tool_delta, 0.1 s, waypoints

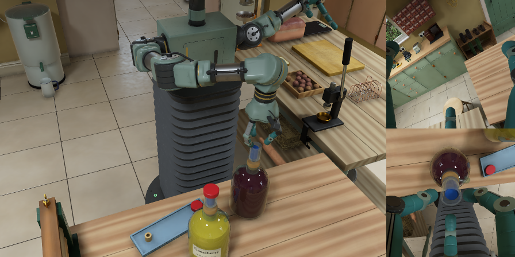R 196 711 835, -2 100 0, -96 -1 29, 41, tips 0 -29 146, 24 14 146, -25 14 147. L 451 438 1163, 34 23 -91, -94 4 -34, 142, tips 0 82 147, 71 -41 147, -71 -41 147. Base. Camera 1027, 0 63 78, 100 0 0

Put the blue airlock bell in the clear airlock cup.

R498511500501502500502t500499500i502500500m499501500 L500500500500500500500 B500500500
